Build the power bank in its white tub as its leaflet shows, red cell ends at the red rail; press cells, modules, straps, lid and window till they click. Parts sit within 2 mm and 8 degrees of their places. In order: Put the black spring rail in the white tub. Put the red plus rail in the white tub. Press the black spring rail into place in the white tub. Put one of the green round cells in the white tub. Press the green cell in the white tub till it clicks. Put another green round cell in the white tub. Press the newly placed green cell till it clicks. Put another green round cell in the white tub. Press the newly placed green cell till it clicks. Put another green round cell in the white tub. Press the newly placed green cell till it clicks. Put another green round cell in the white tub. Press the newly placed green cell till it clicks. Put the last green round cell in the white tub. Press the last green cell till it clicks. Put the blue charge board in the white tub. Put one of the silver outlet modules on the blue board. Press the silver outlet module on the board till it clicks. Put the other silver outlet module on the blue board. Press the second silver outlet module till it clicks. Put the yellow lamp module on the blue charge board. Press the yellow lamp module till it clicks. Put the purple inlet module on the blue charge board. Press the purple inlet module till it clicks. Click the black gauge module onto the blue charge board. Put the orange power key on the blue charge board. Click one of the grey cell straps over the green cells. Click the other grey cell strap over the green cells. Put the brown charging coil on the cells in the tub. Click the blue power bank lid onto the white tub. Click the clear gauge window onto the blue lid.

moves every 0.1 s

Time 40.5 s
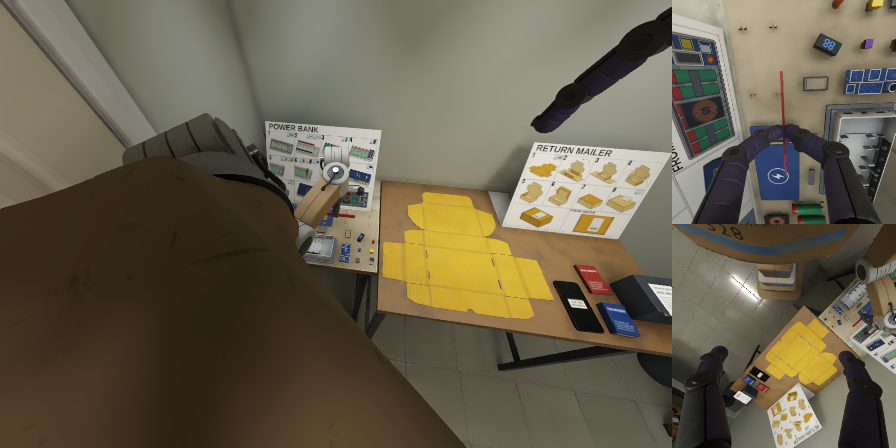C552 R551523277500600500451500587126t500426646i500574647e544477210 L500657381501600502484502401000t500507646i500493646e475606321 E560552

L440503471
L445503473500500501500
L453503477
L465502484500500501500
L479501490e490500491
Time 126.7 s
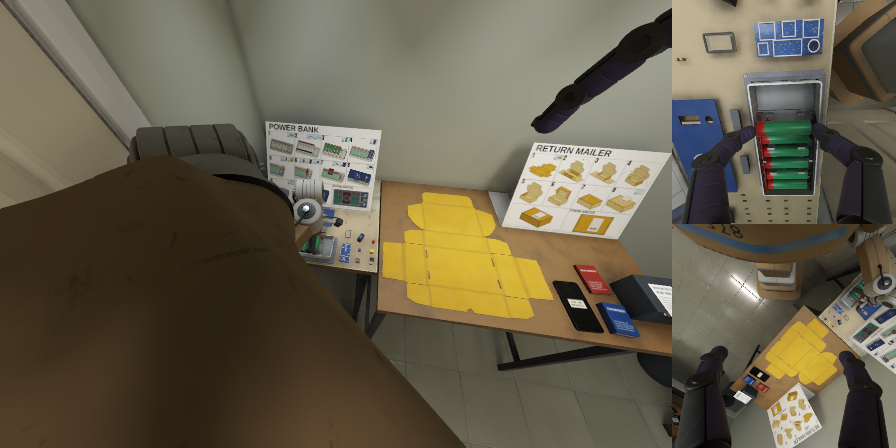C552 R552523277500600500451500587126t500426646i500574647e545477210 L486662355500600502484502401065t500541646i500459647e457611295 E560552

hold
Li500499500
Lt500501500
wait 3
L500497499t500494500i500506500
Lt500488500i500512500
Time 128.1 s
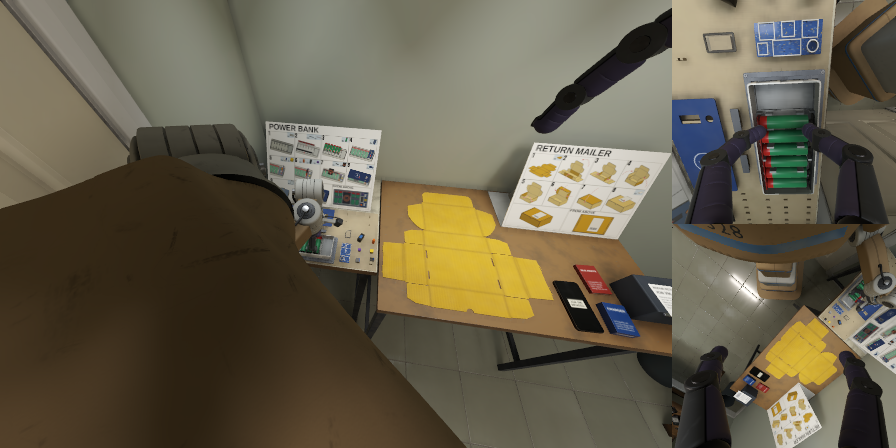C552 R552523277500600500451500587126t500426646i500574647e545477210 L486661355500600502484502401041t500529646i500471646e457611295 E560552

L500502500498500500500
L500504499498500500500
L500507499
L500507498
L499509498
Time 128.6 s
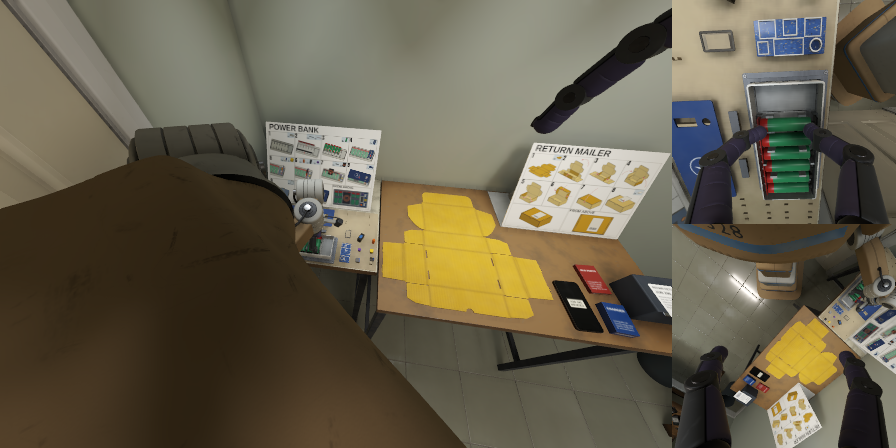C552 R552523277500600500451500587126t500426646i500574647e545477211 L486663356500600501484501401042t500531646i500472645e459611297 E560552

L499509498i500499502
Lt500498499
Lt500493499i500505501
L499509497t500488497i500512498
Lt500482496i500520496
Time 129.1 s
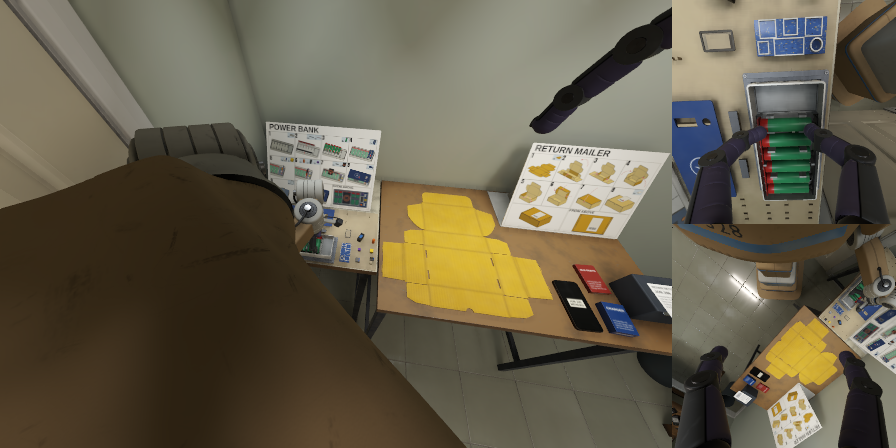C551 R552523277500600500451500587126t500426646i500574647e545478212 L486663357501600501484501401042t500531646i500472644e459611297 E560552

Lt500481495i500522495
Lt500481495i500522495
L500504502t500490498i500505499
L500500504t500502501i500486504
L500494504t500508502i500475506
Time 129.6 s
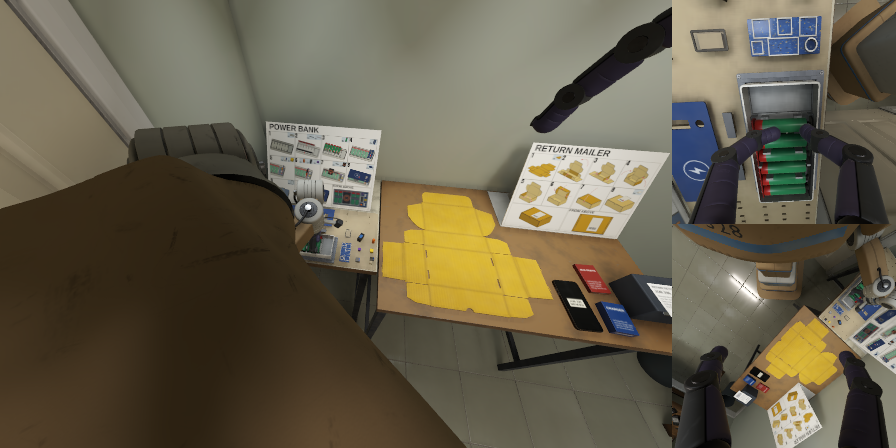C551 R552523277500600500451500587126t500426646i500574647e545477211 L486664356500600498484499401026t500527645i500484643e459611297 E560552

L502488502502503500500t500503502i500491505
L509485497501516500500t500494500i500507500
L518486493501530500500t500492499i500514498
L522491492501536499500t500496500i500501501
L521495493500537499500i500498501
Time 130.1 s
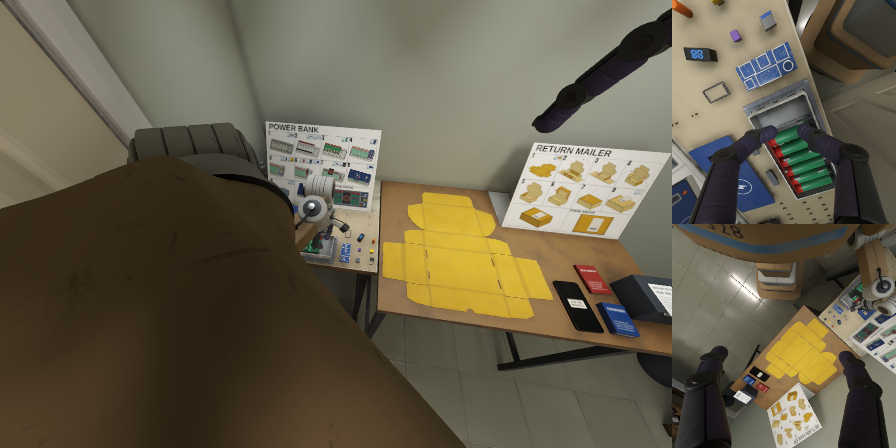C552 R552523277500600500451500587126t500426646i500574647e545477210 L492659354500600500449500414022t500523645i500485645e459611297 E560552

L520498494500537500500t500490497i500510496
L519500494500536500500t500497500i500497500
L519500494500537500500t500500501i500495502
L520500494500537500500
L520500493500537499500i500496501
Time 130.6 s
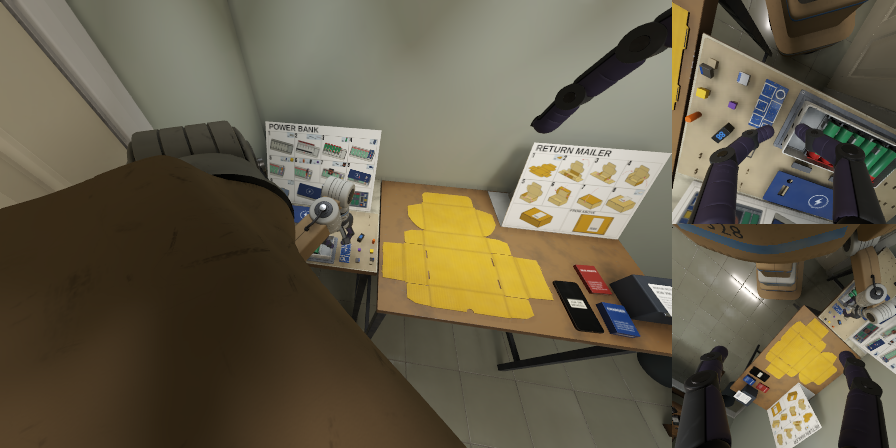C552 R552523277500600500451500587126t500426646i500574647e545477210 L505659351500600500403500476024t500521646i500481647e464612297 E560552

L520500493500537499500
L516500495500530500500
L512500496500522500500
L506499497500511499500
hold
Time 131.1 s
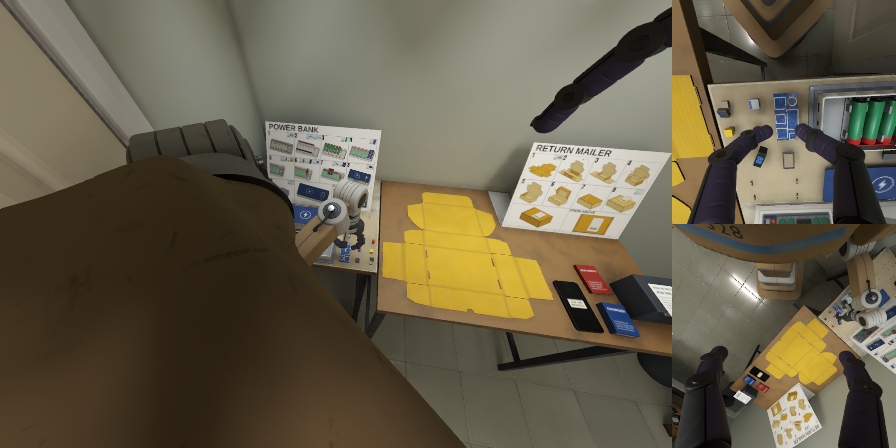C552 R551523277500600500451500587126t500426646i500574647e544477210 L511660349500600500402500518025t500521646i500479647e468612297 E560552

hold
hold
hold
L499501499
L499505499
L499509499500499500500
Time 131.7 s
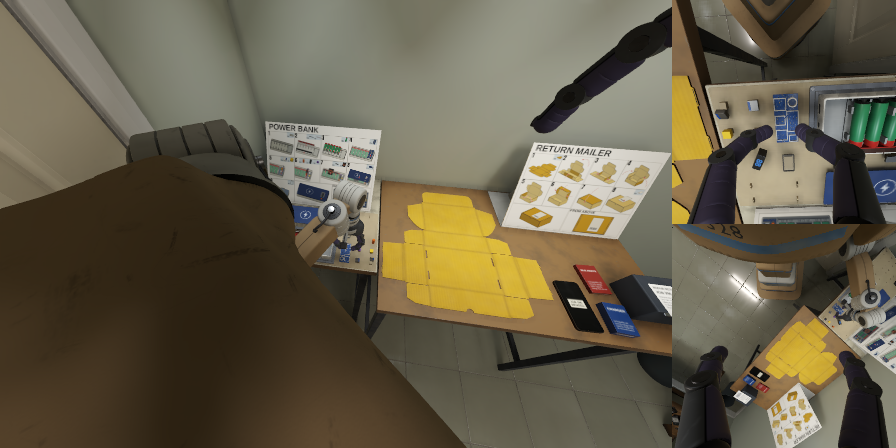C552 R552523277500600500451500587126t500426646i500574647e544477210 L511661349500600500401500517025t500521646i500479647e468612297 E560552

L499512500
L499513499
L499511499
L499506499
hold
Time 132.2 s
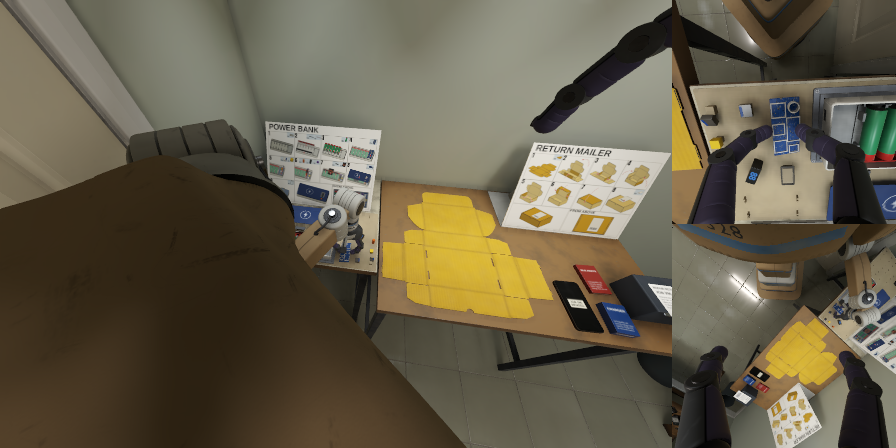C552 R551523277500600500451500587126t500426646i500574647e544477210 L511667349500600500401500516026t500521646i500479647e469612296 E560552

hold
Lt500495500
hold
Lt500495500
L500498498t500498499i500505499
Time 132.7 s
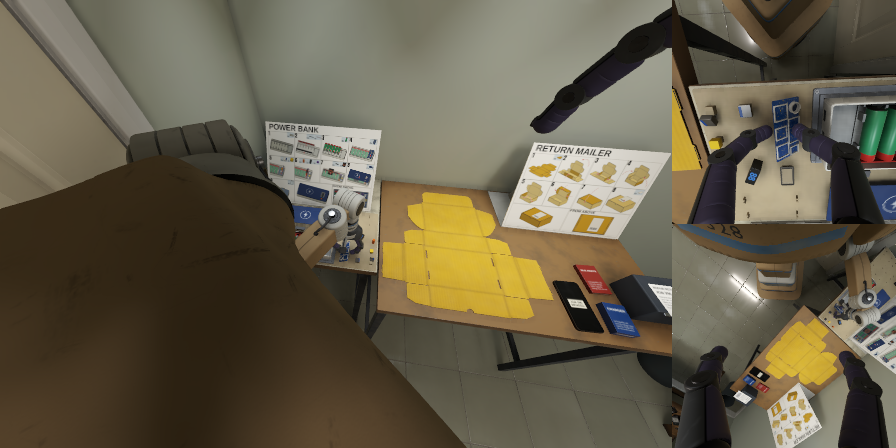C552 R552523277500600500451500587126t500426646i500574647e544477210 L511667349500600500401500516022t500517646i500479647e469612296 E560552

Lt500496498i500509498
Li500509497
Lt500496498
hold
Lt500494498i500504499
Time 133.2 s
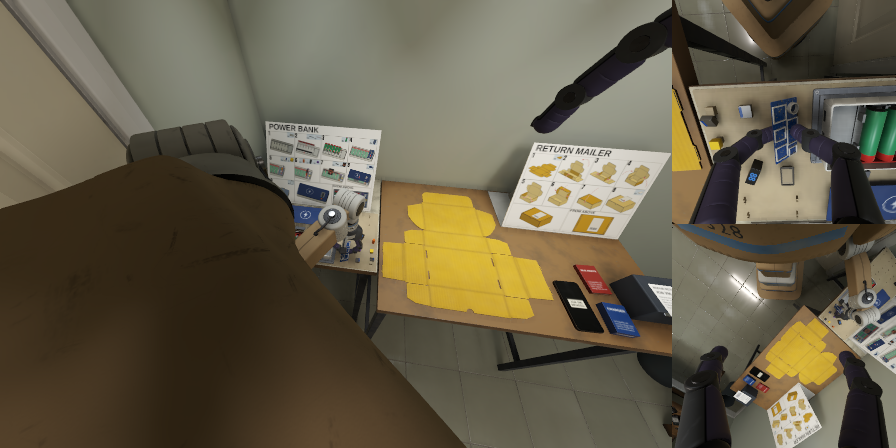C552 R552523277500600500451500587126t500426646i500574647e545477210 L511667349500600500401500516011t500515645i500488644e468612296 E560552

Lt500495499
hold
hold
Li500501500
L501498499
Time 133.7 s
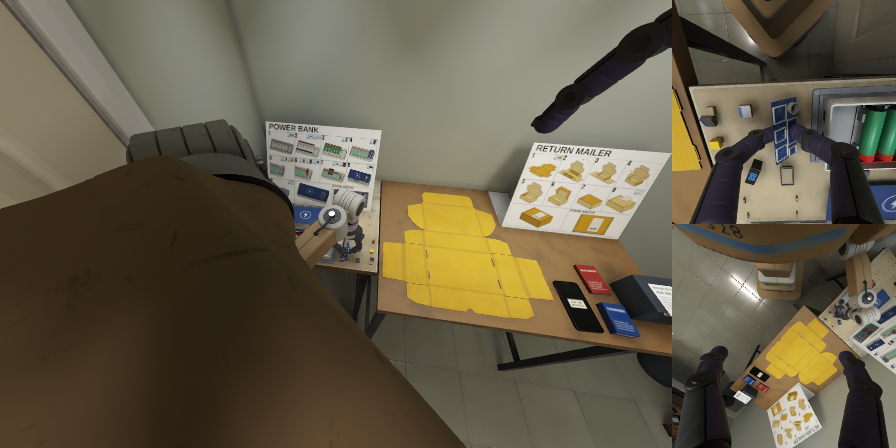C552 R552523277500600500451500587126t500426646i500574647e545477210 L511667349500600500401500516009t500515645i500489644e469612296 E560552

L501495499
L500491499t500495498
L499485499t500496499i500503499
L497481499
L484483503t500505502i500494503e494500503
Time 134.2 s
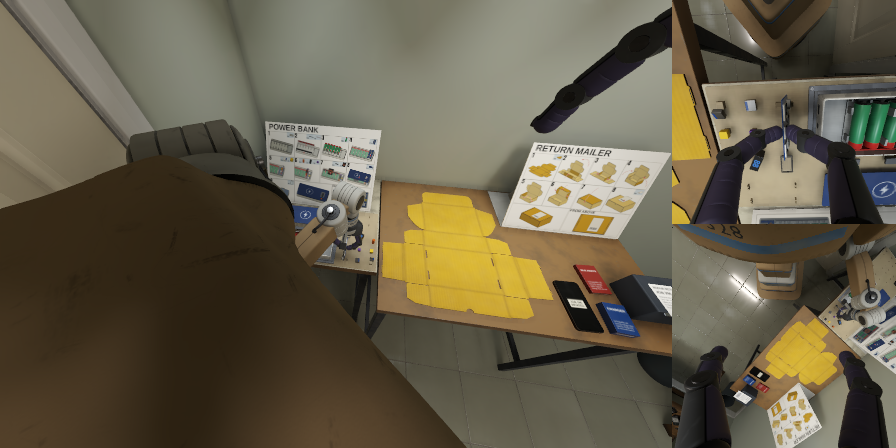C552 R551523277500600500451500587126t500426646i500574647e544477210 L509661350501600500401501516001t500509644i500491643e468612296 E560552

L471489506i500494503e491500499
L469495506e494500495
L473499505
L480500503
L488500501
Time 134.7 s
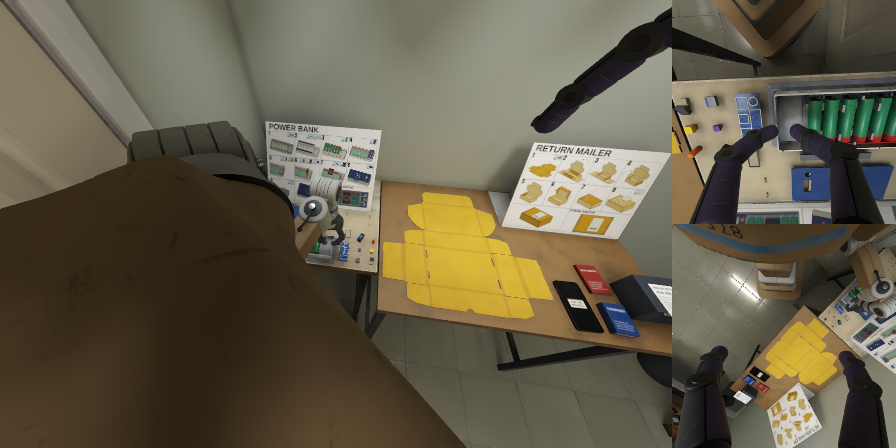C552 R552523277500600500451500587126t500426646i500574647e545477210 L497660353501600500401501516012t500515646i500486646e465612293 E560552

L494500500
hold
hold
L500498499
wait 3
Lt500506500i500494500
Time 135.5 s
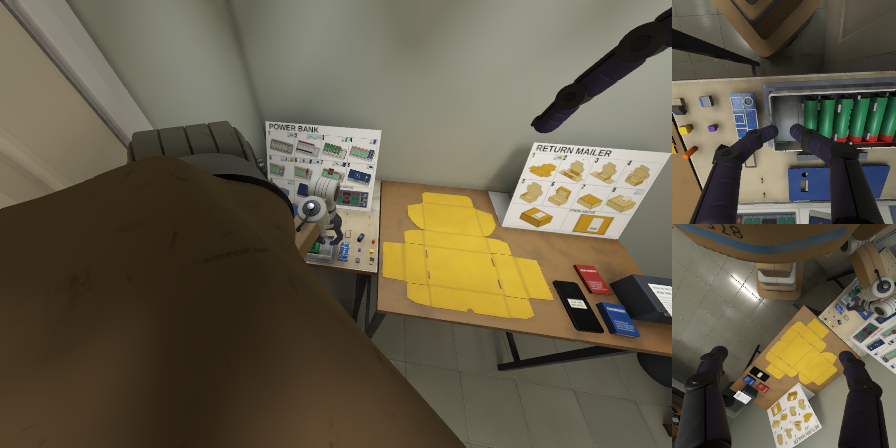C552 R552523277500600500451500587126t500426646i500574647e545477210 L495660353500600500401500516013t500515646i500486646e465612293 E560552

L500497499
hold
hold
hold
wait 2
L506498497
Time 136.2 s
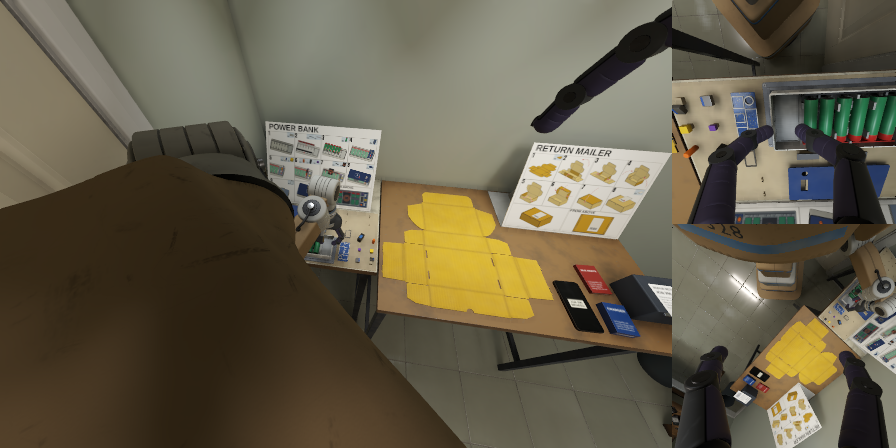C552 R552523277500600500451500587126t500426646i500574647e544477210 L495660353500600500401500516024t500521646i500480646e465612294 E560552

L514497495
L525497494500501500500
L531498493
L527499494500501500500
L518500495
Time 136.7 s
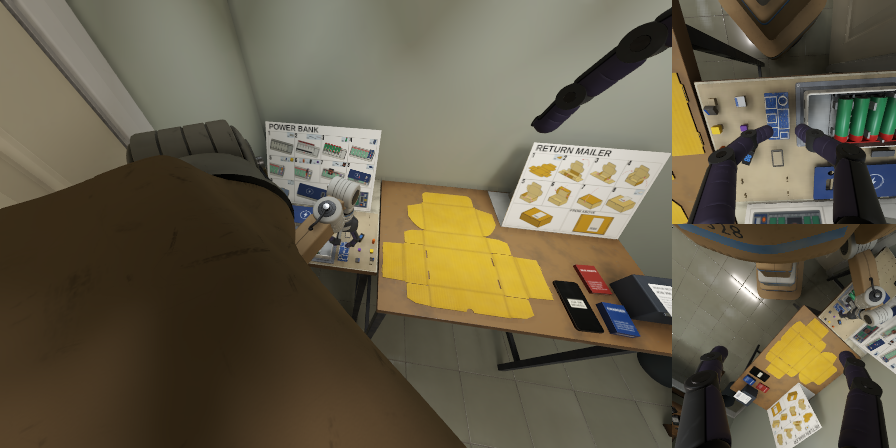C552 R552523277500600500451500587126t500426646i500574647e544477210 L508659351500600500402500518024t500521646i500480646e467612298 E560552

L508499497
hold
hold
hold
hold
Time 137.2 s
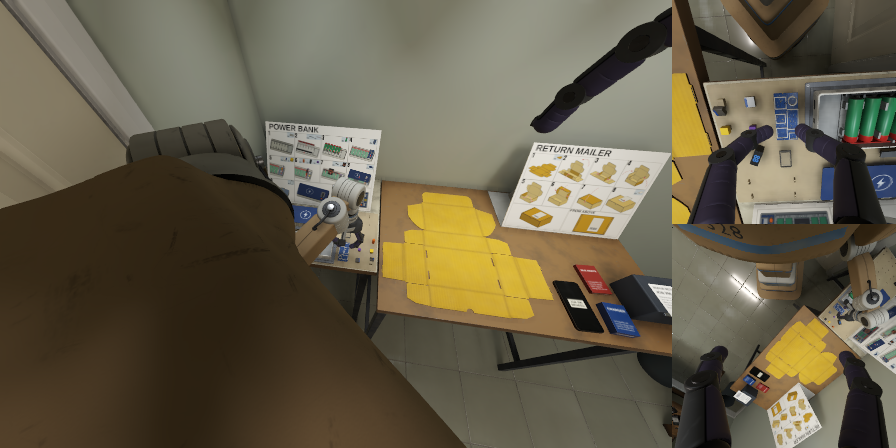C552 R551523277500600500451500587126t500426646i500574647e544477210 L510660350500600500402500518024t500521646i500480646e468612298 E560552

L500502499
L500505499
L499508498
L498512498
L498513499
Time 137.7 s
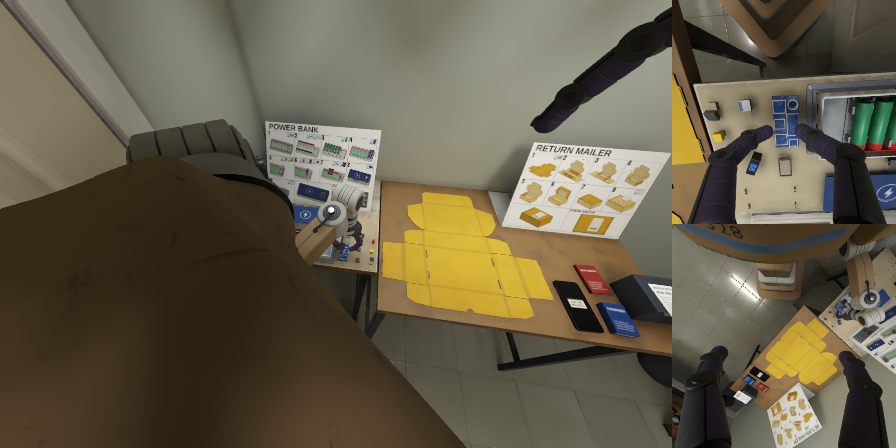C552 R551523277500600500451500587126t500426646i500574647e544477210 L510665350500600499402500518024t500521646i500480646e468612297 E560552

L499511499
L500506498
hold
hold
Lt500496500i500504500
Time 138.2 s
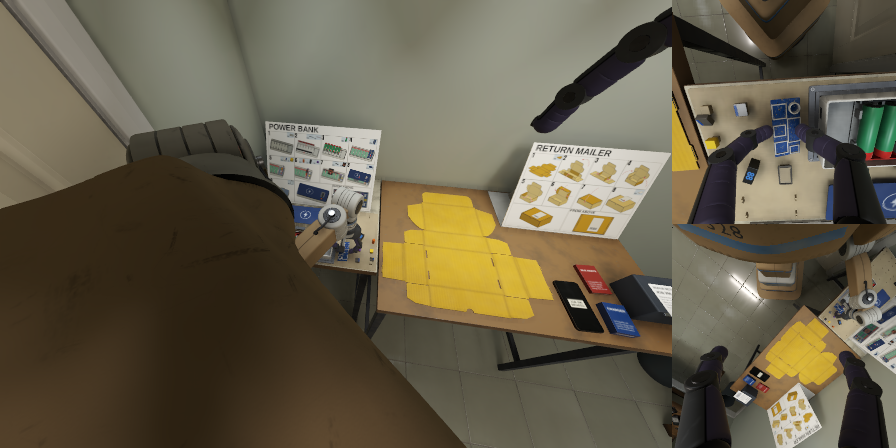C552 R552523277500600500451500587126t500426646i500574647e544477210 L510667350500600499402500518024t500521646i500480646e468612296 E560552

hold
Lt500496500i500499500
Lt500498499i500503499
Lt500495498i500508497
Lt500495498i500510497
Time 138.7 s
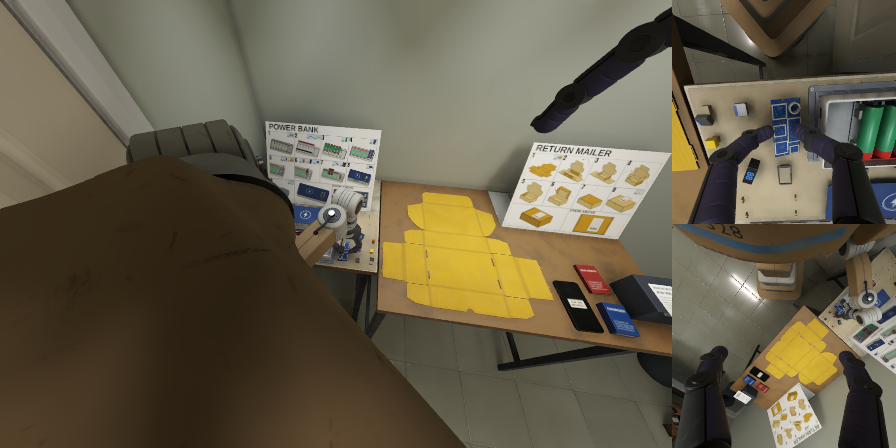C552 R552523277500600500451500587126t500426646i500574647e544477210 L510667350500600500402500518021t500519646i500481646e468612296 E560552

Lt500494498i500510497
hold
Li500508498
hold
hold
L500495499
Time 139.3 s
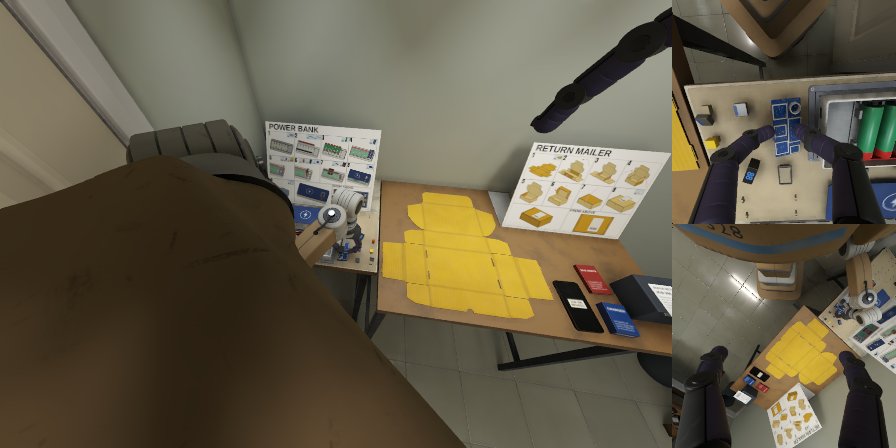C552 R552523277500600500451500587126t500426646i500574647e544477210 L510667350500600499402500518021t500519646i500482646e468612296 E560552

L500491499
L500484499
L497480499
L485483502
L473489505500499500500
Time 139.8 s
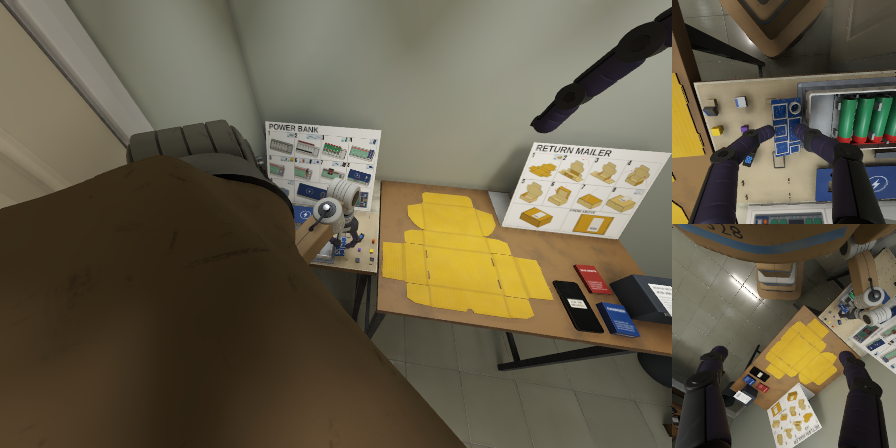C552 R551523277500600500451500587126t500426646i500574647e544477210 L505660351500600500402500518021t500519646i500482646e467612297 E560552

L470495505
L473499504
L482500502
L489500501500499501500
L495499500
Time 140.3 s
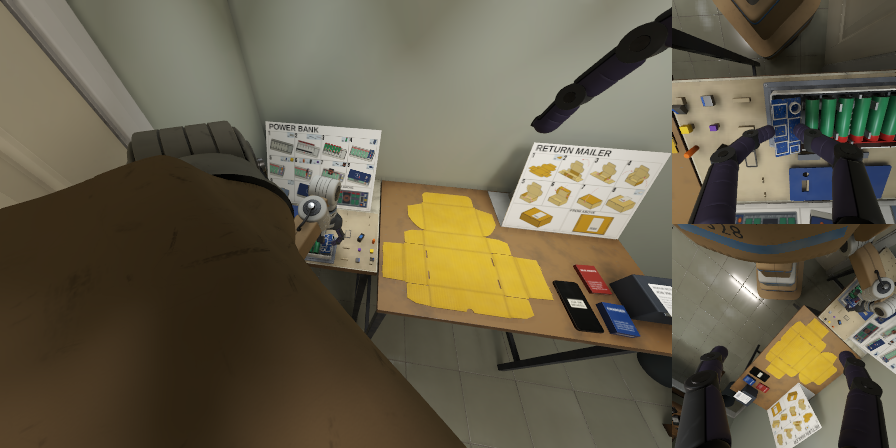C552 R552523277500600500451500587126t500426646i500574647e545477210 L496660354501600500401501516021t500519646i500482646e465612294 E560552

hold
hold
hold
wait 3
L501499499501500506500
L503500499501500512500
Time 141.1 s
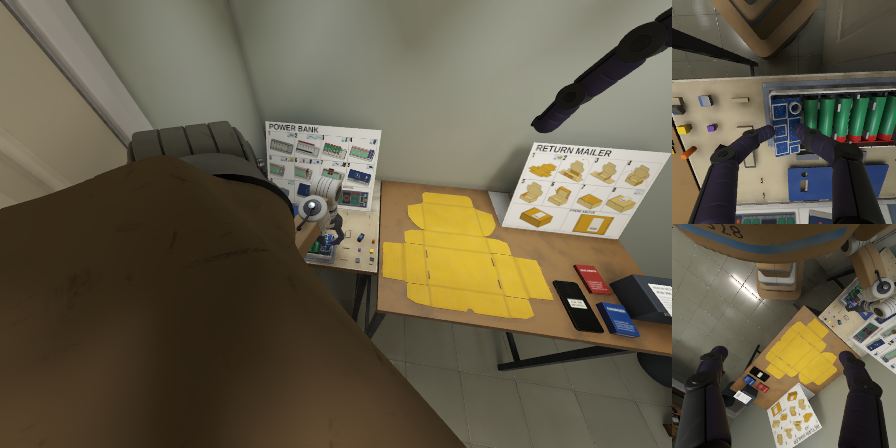C552 R552523277500600500451500587126t500426646i500574647e544477210 L495660354496600500401496516021t500519646i500482646e463612296 E560552

L504502498501500518500
L503503498501499521500
L501504499501499514500
L500507499t500494498i500505499
L499506498499500500500t500497499i500500501
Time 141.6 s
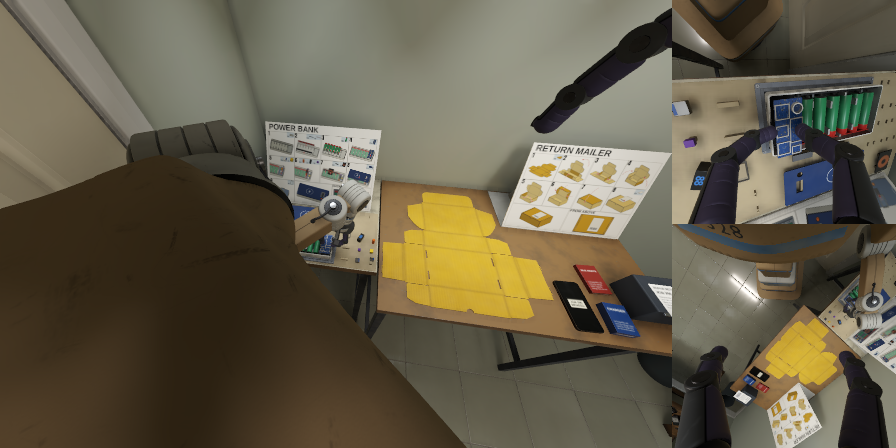C552 R552523277500600500451500587126t500426646i500574647e544477210 L496662354470595503406470515019t500521647i500485644e460610310 E560552

Lt500499499i500495502
L497504498t500499499i500494503
hold
hold
Li500494504
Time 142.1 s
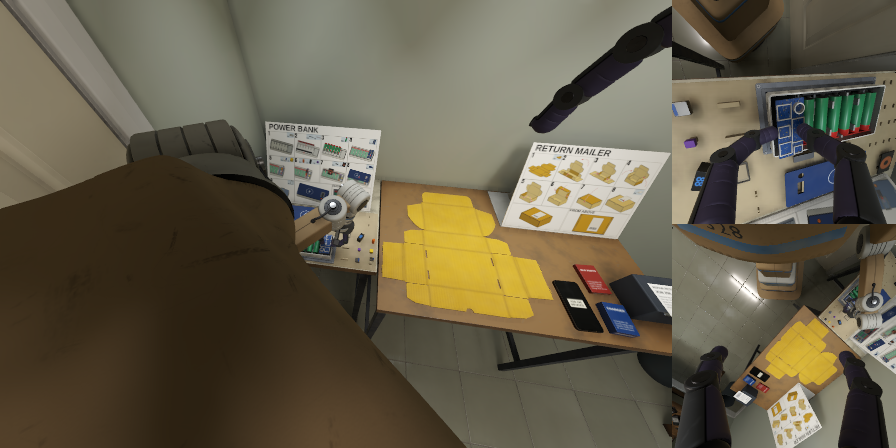C552 R551523277500600500451500587126t500426646i500574647e544477211 L496662354471596502406471515020t500523646i500486643e461610310 E560552

L497502498t500495499i500497503
L498496498t500485494i500511497
L498491498500498500500t500476490i500524489
L497491499504485497500t500475488i500531483
L497495499508472494500t500475489i500532483
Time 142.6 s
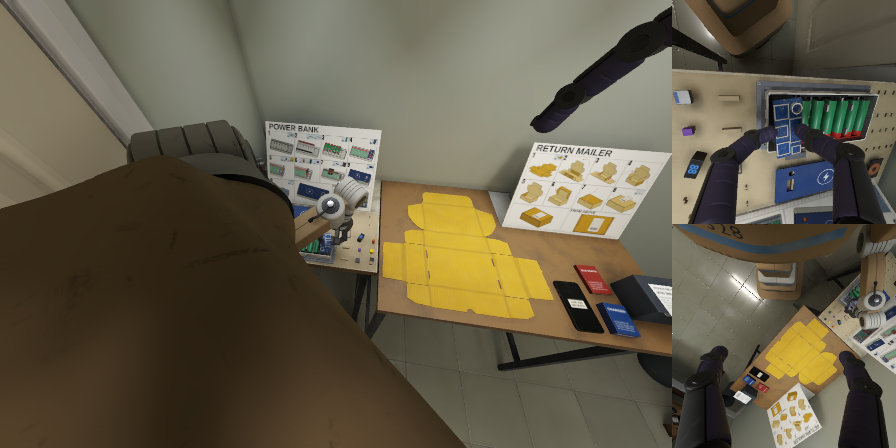C552 R551523277500600500451500587126t500426646i500574647e544477210 L495660353474596501404474499019t500521646i500485643e460610309 E560552

L497497499509466493500
L497498499508465493500t500474488
L496498499506466493500i500529485
L496498500506466493500
L496499500505465494500
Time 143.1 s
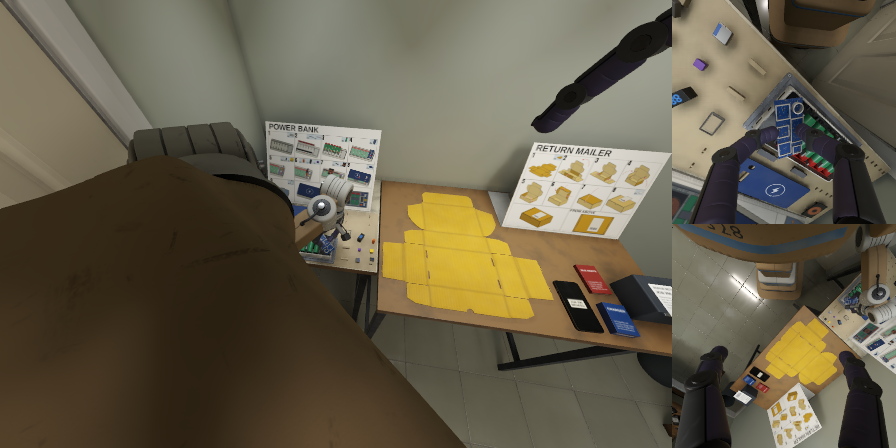C552 R552523277500600500451500587126t500426646i500574647e545477210 L494660354485599501419488442018t500521646i500487643e457610305 E560552

L496499500504465494500
L497498499504465493500
L497499499503466493500
L497502499502469494500
L497506499500475496500
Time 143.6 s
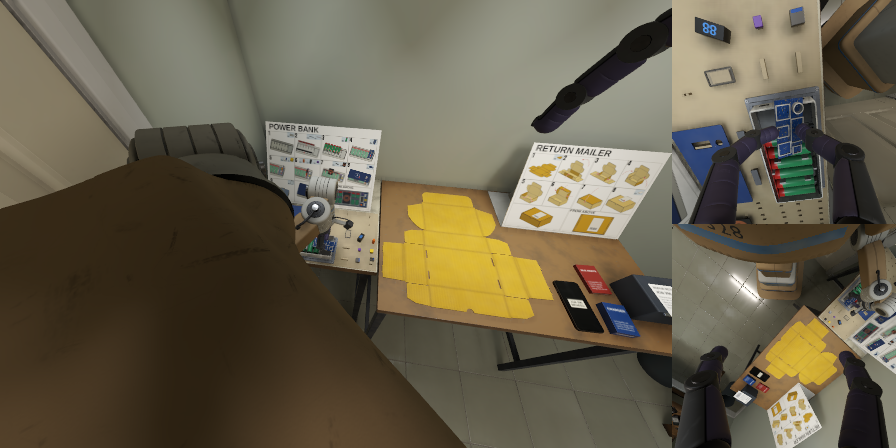C552 R552523277500600500451500587126t500426646i500574647e545477210 L493661354499600500476500403018t500521646i500487643e457611300 E560552

L498510499500486498500
L499513499
L500515499
L500516499
L501511499t500488496i500521489
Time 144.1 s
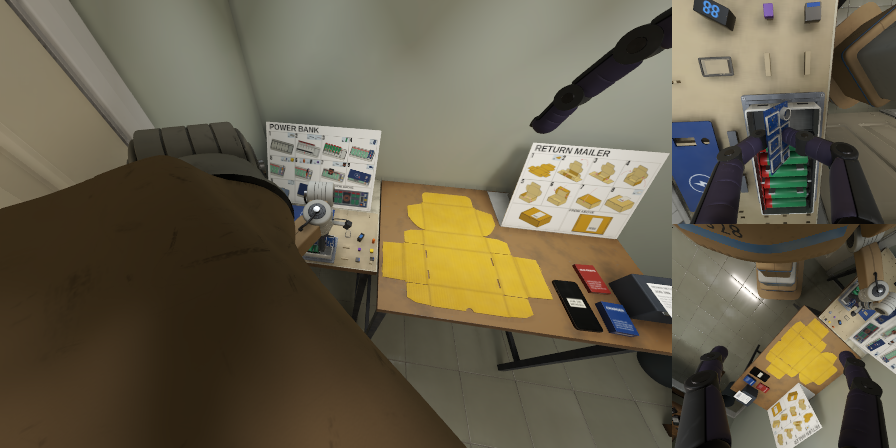C551 R552523277500600500451500587126t500426646i500574647e545478212 L492665355500600499484499401000t500504637i500494641e461612299 E560552

L503508500t500491499
L504508501t500492499
L505508501i500523486
L505506501
L504503502t500495499i500518490
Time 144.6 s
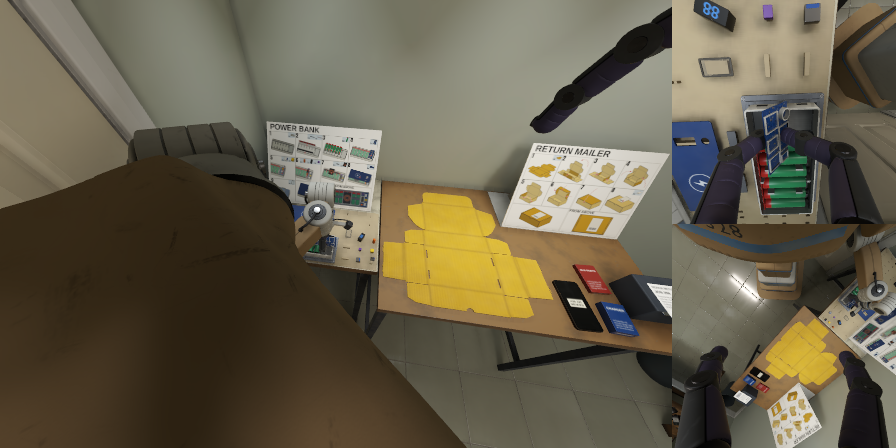C551 R552523277500600500451500587126t500426646i500574647e545478212 L493664355500600500484500401000t500503637i500493642e461611299 E560552

L504496501500501500500t500498499i500506497
L503488500t500501500i500499500
L501484499t500503500i500497500
L499485498t500505501i500496500e492498508
L499490497t500513505i500490501
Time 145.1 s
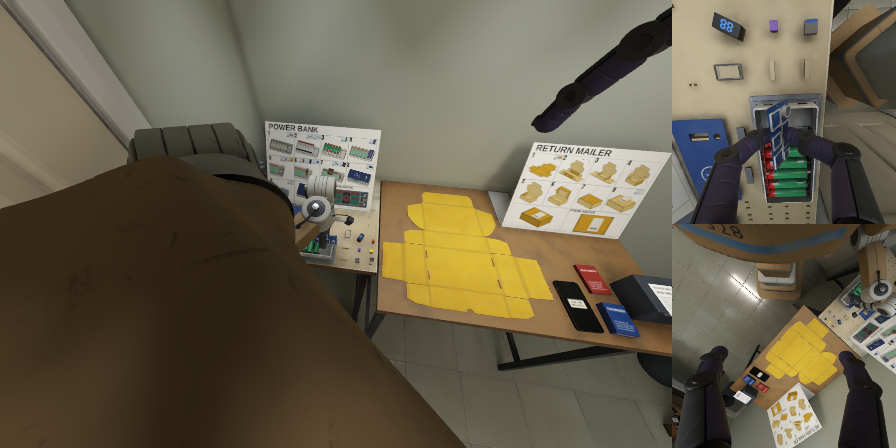C552 R552523277500600500451500587126t500426646i500574647e544477210 L493659354500600500484500401003t500508638i500488643e457611300 E560552

Lt500514507i500490503
Li500491503
Lt500506503
hold
Lt500502501
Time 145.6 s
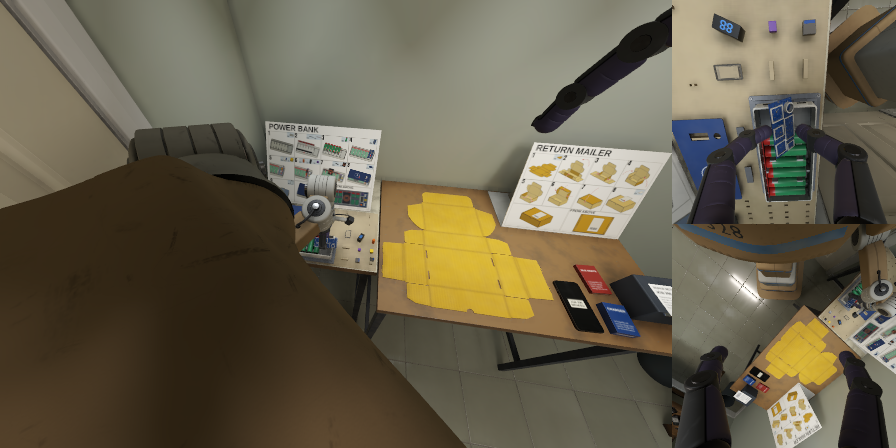C552 R552523277500600500451500587126t500426646i500574647e545477210 L494659354500600499483499401027t500522645i500478646e457611301 E560552

Li500499500
hold
Lt500501500
hold
hold
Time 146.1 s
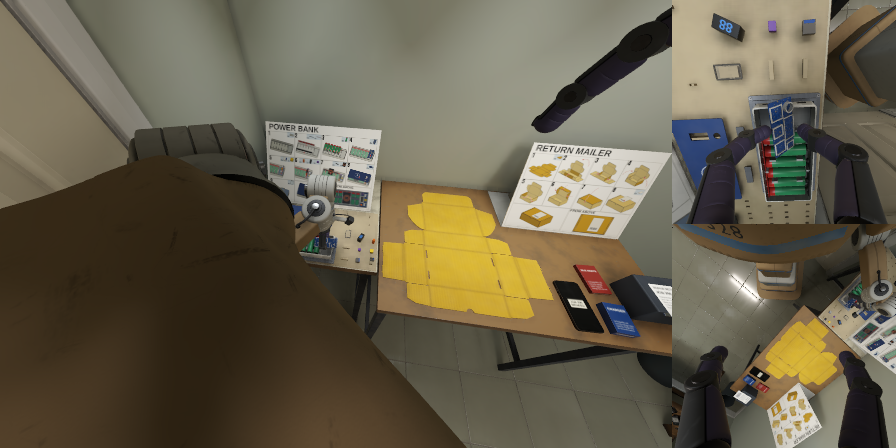C552 R552523277500600500451500587126t500426646i500574647e545477210 L494659354500600499483499401030t500524646i500477646e457611301 E560552

hold
L500500500
L500501501
L500501501
L500502501
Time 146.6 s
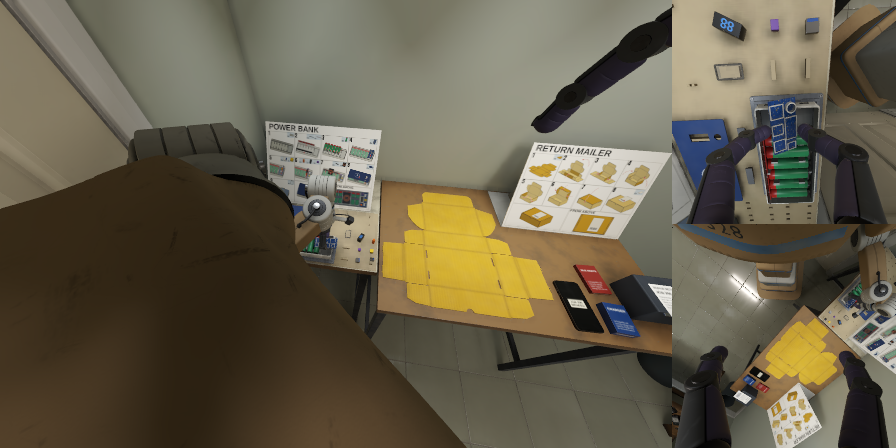C552 R552523277500600500451500587126t500426646i500574647e545477210 L494660355500600499483499401030t500524646i500477646e458611301 E560552

L500502501
L500502500
L500501500
L500501500t500504500i500496500
hold
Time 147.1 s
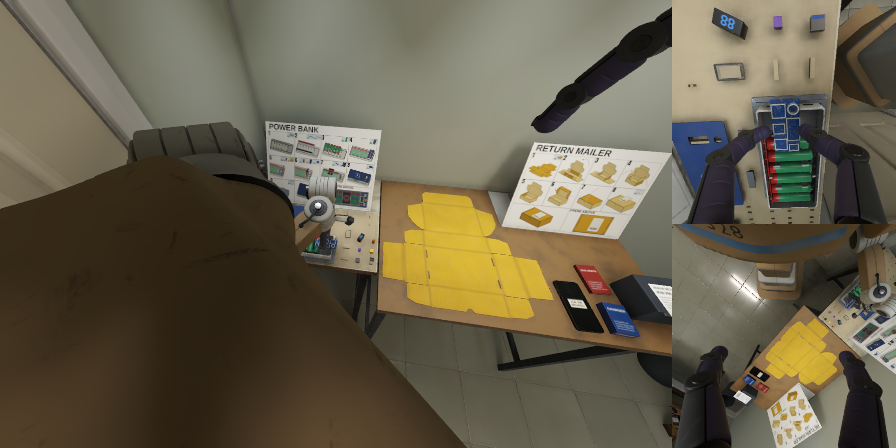C552 R552523277500600500451500587126t500426646i500574647e545477210 L494661356500600499483499401031t500525646i500477646e459611301 E560552

hold
hold
Li500499500
L499494498
L499491498t500496500i500505500
L499490498i500505500
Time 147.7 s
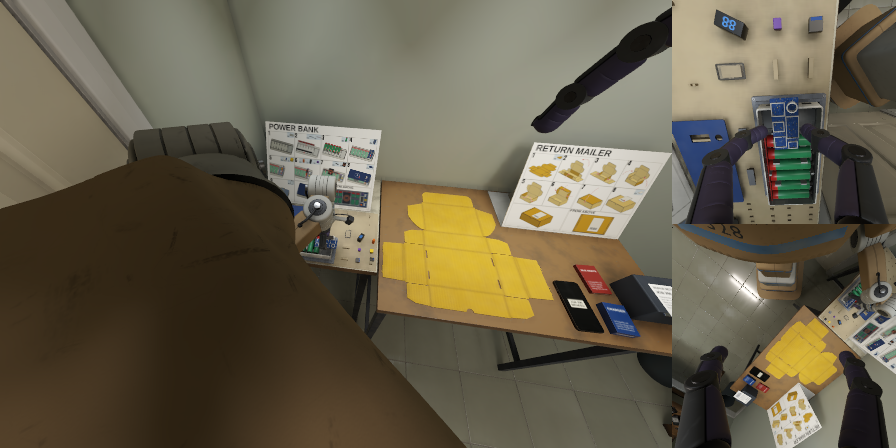C552 R552523277500600500451500587126t500426646i500574647e545477210 L494660356500600500483500401036t500527646i500474646e458611301 E560552

L499492498t500496500i500505500
L499495499i500504499
L500497499t500490497i500515495
Lt500497500i500505499
Lt500491497i500513496
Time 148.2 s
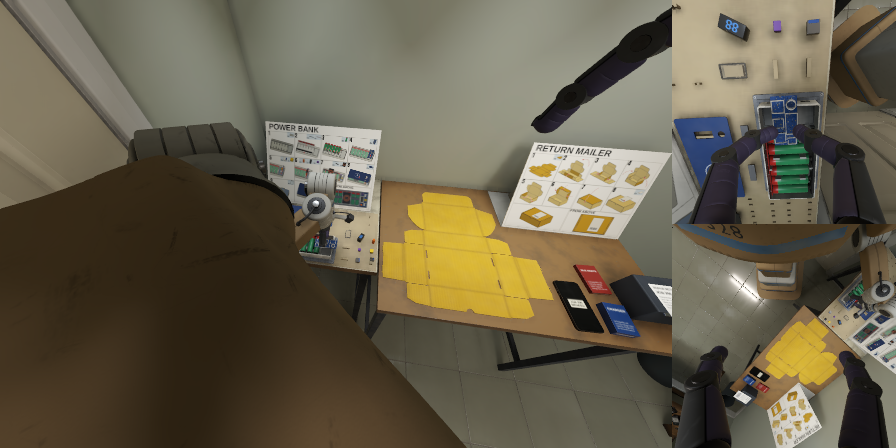C552 R552523277500600500451500587126t500426646i500574647e545477210 L494658356500600500483500401014t500518644i500487644e458611302 E560552

Lt500504502i500492503
hold
hold
Li500496501
Li500499500
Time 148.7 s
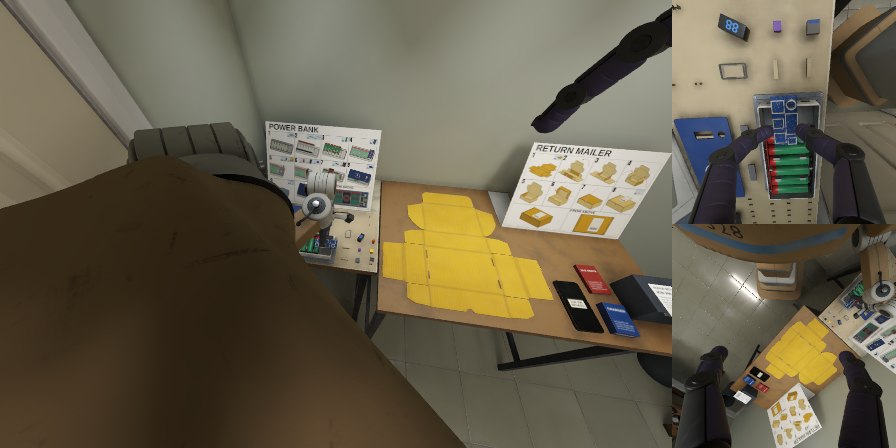C552 R552523277500600500451500587126t500426646i500574647e545477210 L494658356500600500483500401025t500521646i500480647e458611302 E560552

L499500499500499498500
L498502500500499495500
L498505500500499495500
L499509499
L499509499
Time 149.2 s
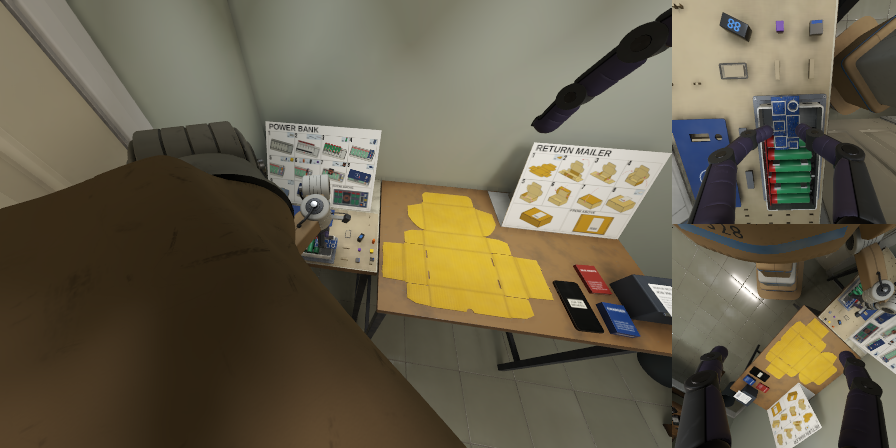C552 R552523277500600500451500587126t500426646i500574647e545477210 L493661356506600499485500401025t500521646i500479646e462612298 E560552

L500504499500500500500
hold
hold
Lt500496500i500505500
hold
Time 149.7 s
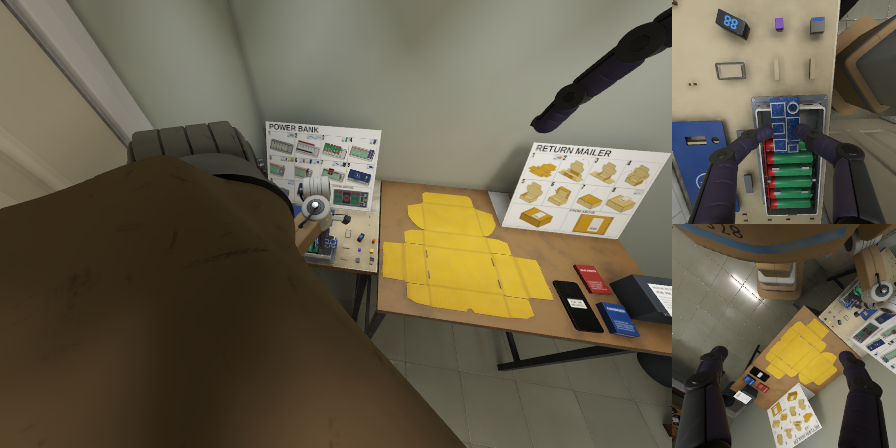C552 R552523277500600500451500587126t500426646i500574647e545477211 L493662356506600498485499401022t500519646i500481647e463612298 E560552

Lt500496500i500505500
L499500499t500501500i500501499
Lt500497499i500506498
Lt500494498i500510496
Li500509497
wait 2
L499495498
L500492498501502500500
